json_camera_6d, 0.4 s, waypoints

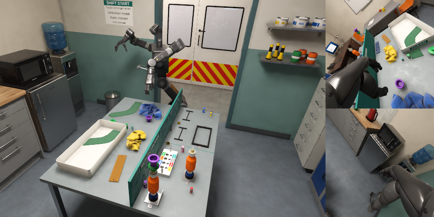R -461 -644 2312, -3 86 50, -100 1 -7, 96, tips 15 -12 123, 21 106 124, 4 106 125, -13 107 122, -28 104 102. L -120 -139 1678, -2 86 50, 7 -50 86, 54, tips 15 -12 124, 24 -81 125, 7 -81 125, -10 -40 66, -21 -39 59. Base. Camera 1009, 3 -86 -50
{"right": {"position": [-0.461, -0.644, 2.312], "rotation": [0.068, 0.504, -0.861, -0.997, 0.008, -0.074], "gripper": 0.096, "thumb": [0.015, -0.012, 0.123], "index": [0.021, 0.106, 0.124], "middle": [0.004, 0.106, 0.125], "ring": [-0.013, 0.107, 0.122], "little": [-0.028, 0.104, 0.102]}, "left": {"position": [-0.120, -0.139, 1.678], "rotation": [-0.997, -0.059, 0.052, 0.075, -0.501, 0.862], "gripper": 0.054, "thumb": [0.015, -0.012, 0.124], "index": [0.024, -0.081, 0.125], "middle": [0.007, -0.081, 0.125], "ring": [-0.010, -0.040, 0.066], "little": [-0.021, -0.039, 0.059]}, "base": [0.000, 0.000, 0.000]}

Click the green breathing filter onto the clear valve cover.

{"right": {"position": [-0.461, -0.644, 2.312], "rotation": [0.068, 0.503, -0.862, -0.997, 0.007, -0.074], "gripper": 0.096, "thumb": [0.015, -0.012, 0.123], "index": [0.021, 0.106, 0.124], "middle": [0.004, 0.106, 0.125], "ring": [-0.013, 0.107, 0.122], "little": [-0.028, 0.104, 0.102]}, "left": {"position": [-0.165, -0.112, 1.683], "rotation": [-0.987, -0.102, 0.121, 0.156, -0.496, 0.854], "gripper": 0.037, "thumb": [0.016, -0.029, 0.122], "index": [0.023, -0.072, 0.125], "middle": [0.006, -0.072, 0.124], "ring": [-0.010, -0.040, 0.066], "little": [-0.021, -0.039, 0.058]}, "base": [0.000, 0.000, 0.000]}
